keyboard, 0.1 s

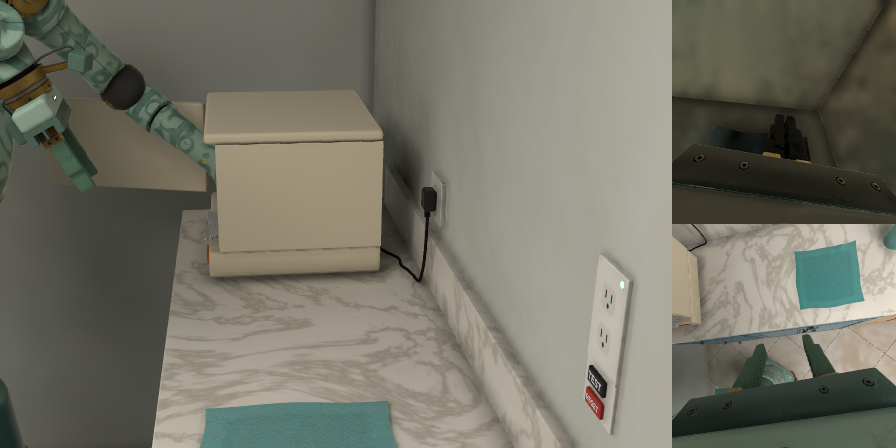R -331 345 1124, 46 88 10, 20 0 -98, 50. L -5 593 1672, 92 40 -2, -3 2 -100, 4. Camera 1549, 0 34 94, 100 -1 0

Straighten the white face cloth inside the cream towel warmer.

L> a1 r4 e1 l1 z2
